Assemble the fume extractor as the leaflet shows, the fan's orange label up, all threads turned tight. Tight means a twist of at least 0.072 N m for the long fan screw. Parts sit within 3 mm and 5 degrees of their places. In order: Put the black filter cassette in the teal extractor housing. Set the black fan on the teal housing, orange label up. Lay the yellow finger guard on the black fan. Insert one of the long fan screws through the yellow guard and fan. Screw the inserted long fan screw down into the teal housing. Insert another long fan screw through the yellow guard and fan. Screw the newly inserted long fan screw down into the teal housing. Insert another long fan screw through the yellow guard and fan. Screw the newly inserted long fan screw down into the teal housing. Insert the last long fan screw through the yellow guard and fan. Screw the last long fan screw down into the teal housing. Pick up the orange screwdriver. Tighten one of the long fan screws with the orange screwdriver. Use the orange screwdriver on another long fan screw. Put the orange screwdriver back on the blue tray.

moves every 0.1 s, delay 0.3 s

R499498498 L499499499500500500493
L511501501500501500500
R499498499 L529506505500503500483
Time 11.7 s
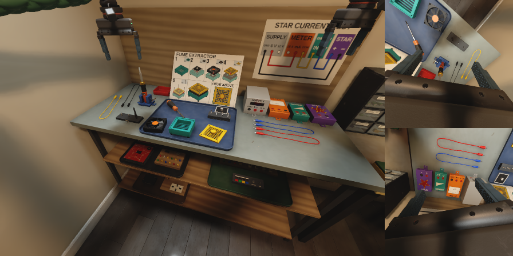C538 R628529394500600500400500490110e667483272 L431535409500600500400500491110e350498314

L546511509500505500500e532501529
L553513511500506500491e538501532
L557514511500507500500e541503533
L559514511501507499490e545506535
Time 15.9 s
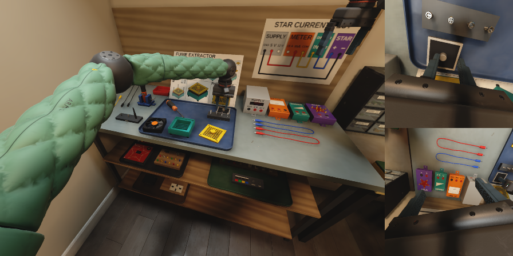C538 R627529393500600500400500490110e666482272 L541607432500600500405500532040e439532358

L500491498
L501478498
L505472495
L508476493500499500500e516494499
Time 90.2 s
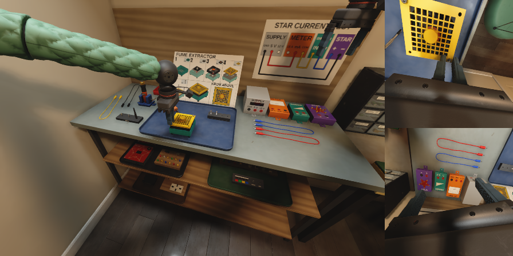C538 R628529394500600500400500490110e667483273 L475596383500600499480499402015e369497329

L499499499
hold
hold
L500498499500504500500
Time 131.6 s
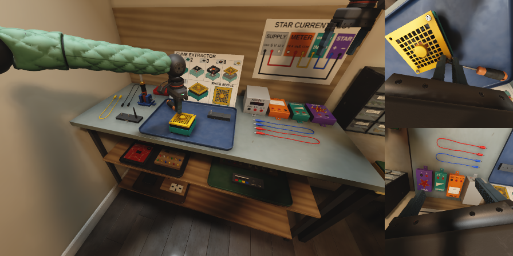C538 R628529394500600500400500490110e666482272 L482595404500600500436500576015e377512339

L500498499501443500500e513487501
L499498499501443500500e513486501
L499498499500444499500e514485500
L499498499500444499500
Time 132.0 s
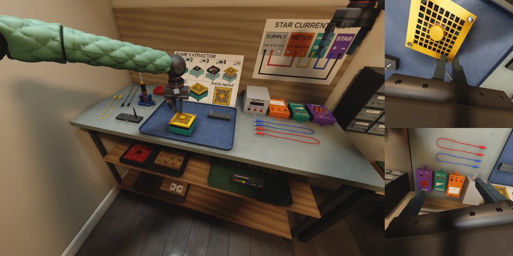C538 R628529394500600500400500490110e666482272 L482596404500600500400500504015e379505338

L499498499500442500500e516486501
L499498499500447500500
L499498499501467500500
L499499498500487500500
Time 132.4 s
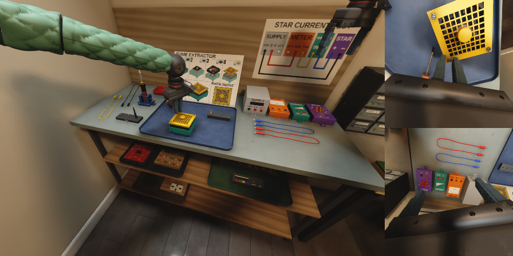C538 R628529394500600500400500490110e666482272 L482595404500600500430500428015e383497336

hold
L499499499500500500485
hold
hold
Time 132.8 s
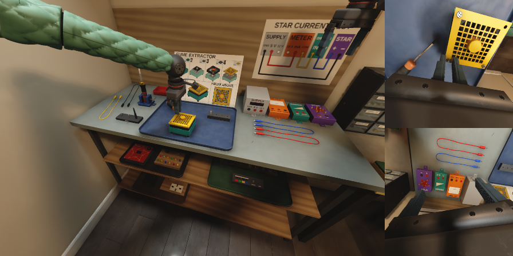C538 R628529394500600500400500490110e666482272 L482596404500600499465499406015e386493335

hold
L500499499500504500500e505504504
L500499499500524500500e501512506
L500499499500545500500
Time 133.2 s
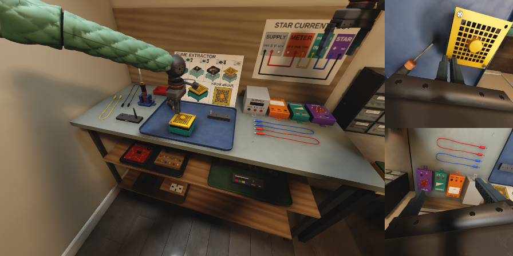C538 R628529394500600500400500490110e666482272 L482596404500600500465499407007e386493335

L499499499500555499500e492525509
L499499499500556499500
L499499498500556500500e495524509
L499499498500556500500
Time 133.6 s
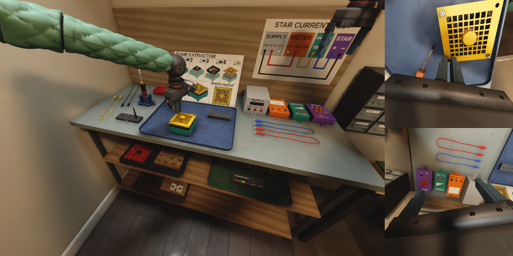C538 R628529394500600500400500490110e666482272 L482595404499600500428500431007e384496336

L499499498500557500500e497522508
L499499499500557500500
L500499499500556501500e499520507
L499499499499555500500
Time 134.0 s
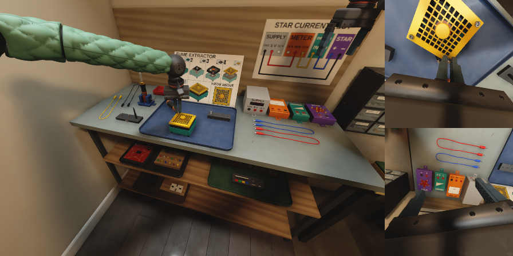C538 R628529394500600500400500490110e666482272 L482596404500600500400500507007e380504337

L499499498499556500500e501518507
L499499498500557500500
L499498499500557500500e501517506
L500499499500556500500
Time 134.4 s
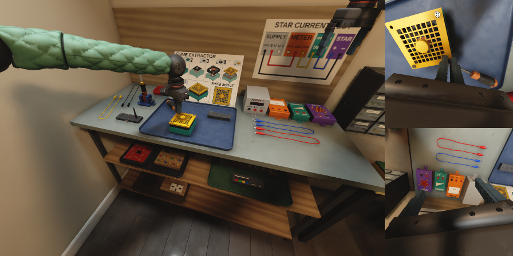C538 R628529394500600500400500490110e666482272 L482596404500600500438500578007e377511339

L500499499500557500500e500516505
L500498498500556500500
L500498498500557500500e501515505
L499499498500556500500e502514505
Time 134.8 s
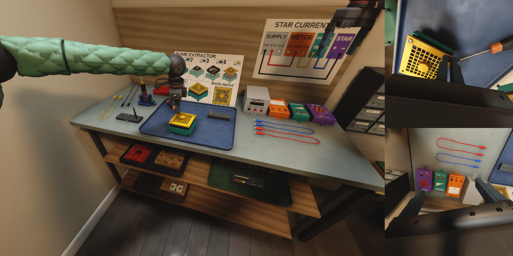C538 R628529394500600500400500490110e666482272 L482595404500600500516500599007e375517340

L499499499500556500500
L499498499500557500500e502516505
L499499499500557500500e502513504
L499498498500556500500
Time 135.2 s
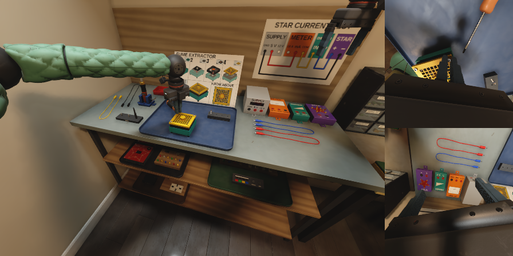C538 R628529393500600500400500490110e667483272 L482596404500600500584500555007e374522340

L499498498500556500500e504512505
L499499499499552500510
L500499499500533500508
L500498499500513500500
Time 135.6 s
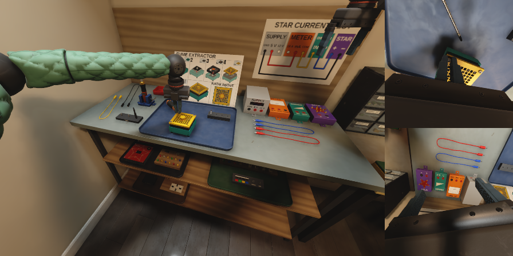C538 R628529394500600500400500490110e667482272 L482596404500600500596500474007e372527341

hold
hold
hold
L499499499500478500500e505497502
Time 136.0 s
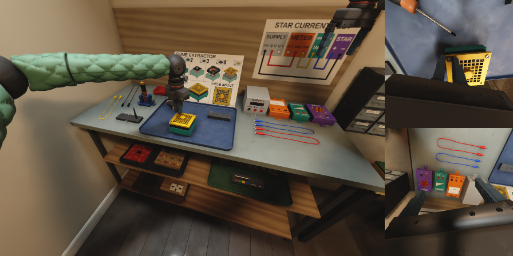C538 R628529394500600500400500490110e667482272 L482596404500600500578500438015e372529342

L499499499500456500500
L499498499500448500500e506494502
L499498499501446500500
L499498499501448500500e506494502
L499499499500446499500
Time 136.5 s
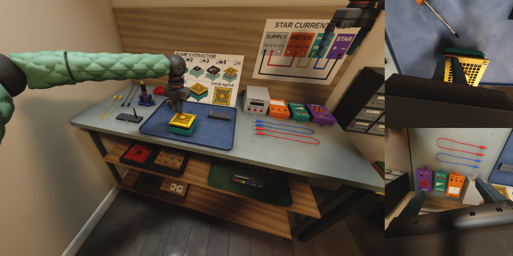C538 R628529394500600500400500490110e667482272 L482596404500600500593500464015e373527341

L499498499500446499500e507493502
L499499499500446500500
L500498499500448500500e508492502
L499499499500448500500
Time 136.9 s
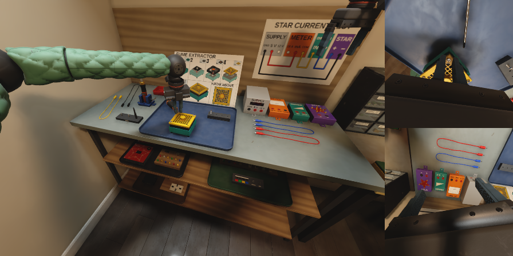C538 R628529394500600500400500490110e666482272 L482596404500600500591500541015e373524341

L499498499500447500500e508492502
L499499498500447500500
L499498499500447500500e509491502
L500498499500447500500
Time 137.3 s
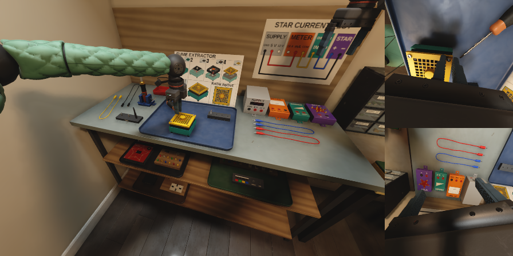C538 R628529394500600500400500490110e666482272 L482596404500600500536500593015e374519340

L500498499500447500500e510490502
L499499499500447500500
L499498499500447500500e509490501
L499499499501448500500
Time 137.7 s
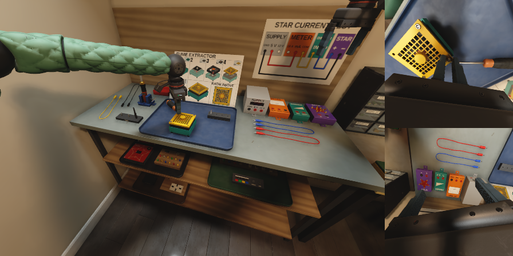C538 R628529394500600500400500490110e666482272 L482596404500600500459500591015e376514339

L499498499501447500500e511488501
L499499498500447500500
L499498499500447500500e512488501
L499499499500448500500
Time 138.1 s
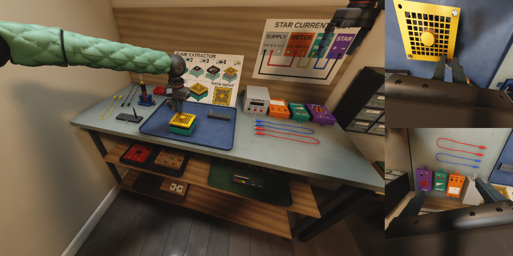C538 R628529394500600500400500490110e666482272 L482596404500600500407500537015e378508338

L500498499501446499500e513486500
L499498498500451499500
L499497499500468500500
L499499499
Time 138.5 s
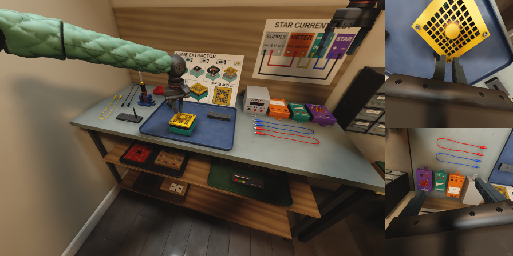C538 R628529394500600500400500490110e666482272 L482596404499600500408499460015e381501337

hold
L499499499500500500492
hold
hold
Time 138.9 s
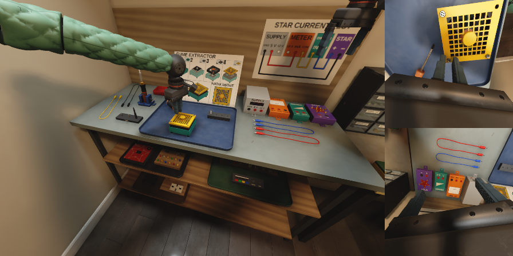C538 R628529394500600500400500490110e666482272 L482596404500600500437499422015e384497336

hold
L499498499500504500500
L499498499500522500497e501510506
L499498499500543499500
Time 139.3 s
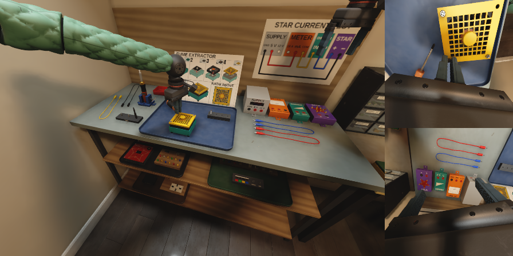C538 R628529394500600500400500490110e666482272 L482596404499600499437499422008e384497336

L499498499500553499500e495522508
L499499499500554500500
L500499498500555500500e498520507
L500498498500554500500
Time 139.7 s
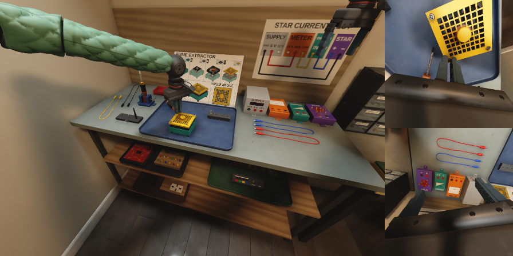C538 R628529394500600500400500490110e666482272 L482596404500600500416500446008e382500337

L500498498500555500500e498520507
L500499499500554500500
L499499499500553500500e500519507
L499499498500554500500
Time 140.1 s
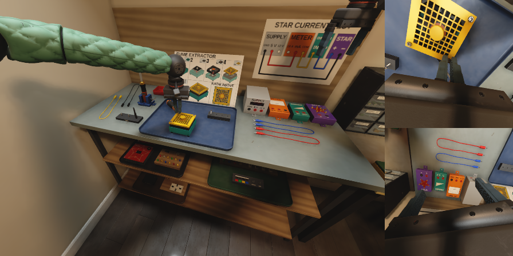C538 R628529394500600500400500490110e666482272 L482596404500600500403500524008e378507338

L499498498500554500500e500518506
L499499499500555500500e502515506
L500498499500554500500
L500498499500554500500e502516506
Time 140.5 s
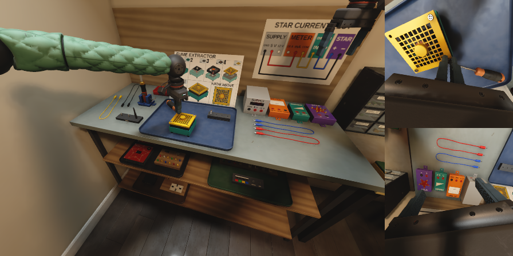C538 R628529394500600500400500490110e666482272 L482596404500600500449500586008e376514339

L499498499500554500500
L499499498500554500500e502514505
L499499498500554500500
L500498498500554500500e503513505
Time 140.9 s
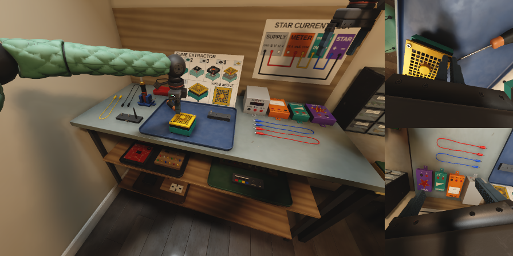C538 R628529394500600500400500490110e667482272 L482596404500600500527500596008e374519340

L500498499500554500500
L499498499500555500500e504512505
L499499498500554500500
L499498498500555500500e503511504
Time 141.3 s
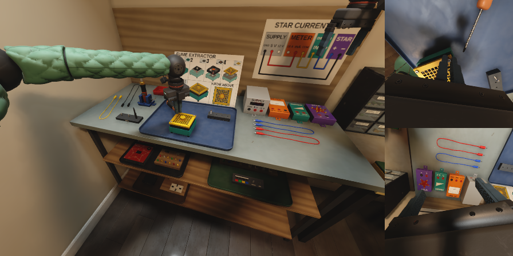C538 R628529393500600500400500490110e667482272 L482596404500600500588500548008e373524341

L499499499500556500500
L499498499500552500507e505511505
L499498499500532500500
L499498499500512500500
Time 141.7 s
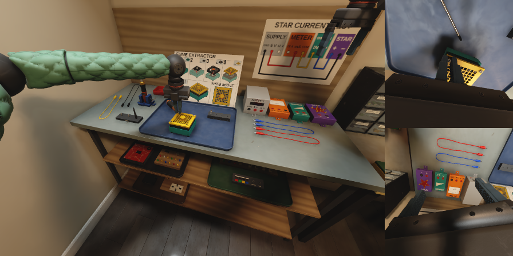C538 R628529394500600500400500490110e667482272 L482596404500600500596500471008e372527341

hold
hold
hold
L505489500500490500500
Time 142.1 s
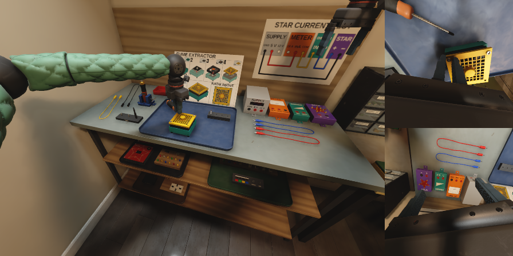C538 R628529394500600500400500490110e666482272 L482596404500600500570500429015e372529341

L511480503500478500500
L519483506500464500500e525490511
L525493507500453500503e530491513
L528498508500447500500e533493514
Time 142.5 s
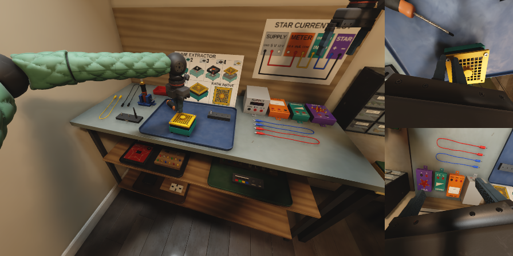C538 R628529394500600500400500490110e667482272 L484593405500600500577500436015e373529342

L527500508501447500500e532495513
L527499508501447500500e533494512
L527500508501446500500e535495512
L528503508500446500500e536498512
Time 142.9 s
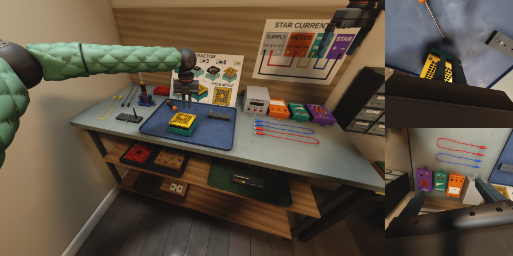C538 R628529394500600500400500490110e666482272 L494591408500600499600500500018e383523345

L528505509500446499500e536500512
L528508509501446500500e537499511
L527509509501446500503e538499510
L527509508501446500500e538501509
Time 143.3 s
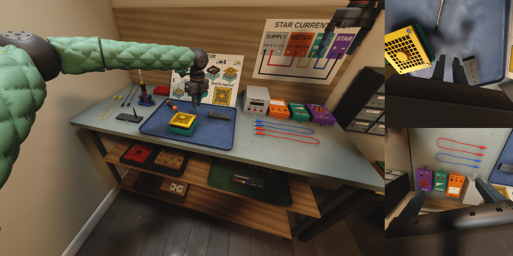C538 R628529393500600500400500490110e666482272 L506592412500600499570501571018e395520349

L527508508500447499500e538503509
L523507506500455499500e532504507
L517505504500466500500e528505506
L508503502501481500500e518505504
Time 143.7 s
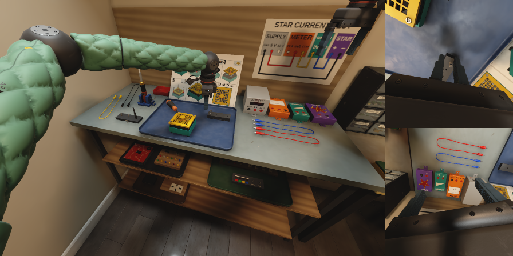C538 R628529393500600500400500490110e666482272 L518596416500600500499500600021e409517352

hold
L499498499
L499498499500500500500
hold
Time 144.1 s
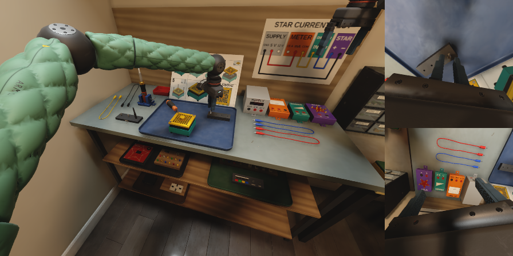C538 R627529393500600500400500490110e666482272 L524599418500600500459500591021e418516353

L499502499
L499506499
L499508499
L499506499
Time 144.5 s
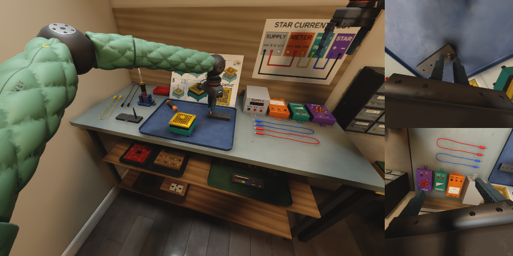C538 R627529393500600500400500490110e666482272 L524599418500600500458500591021e418516353

hold
hold
hold
hold
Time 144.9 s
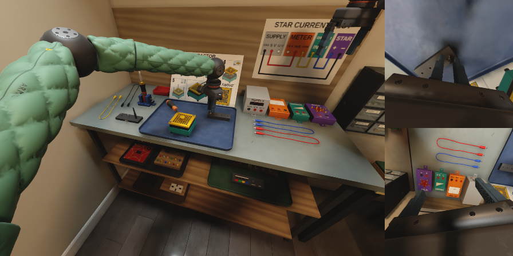C538 R627529393500600500400500490110e666482272 L524602418500600500459500591021e418518354

L499499499500500500487
hold
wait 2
L500496498
L499485498
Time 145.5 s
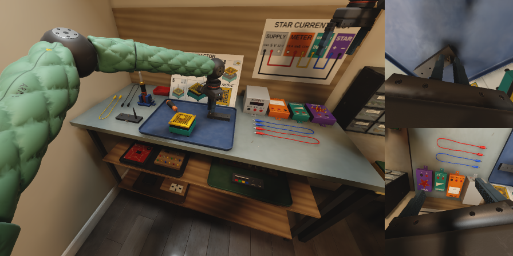C538 R627529393500600500400500490110e666482272 L524602418500600500459500591019e418518354

L498472497500497500497e504491498
L492467490500483500500e497482494
L486469481500468500500e489476490
L481477475500458499500e485476489
